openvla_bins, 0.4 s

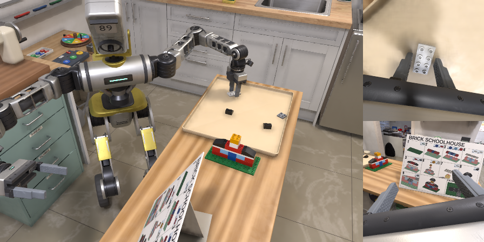R -334 158 780, 99 12 -3, -7 32 -95, 110. L 262 -146 1495, -1 79 61, 38 57 -73, 44. Base. Camera 818, 1 -79 -61

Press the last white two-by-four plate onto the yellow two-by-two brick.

128 128 128 128 128 128 255 128 128 128 128 128 128 0 128 128 128
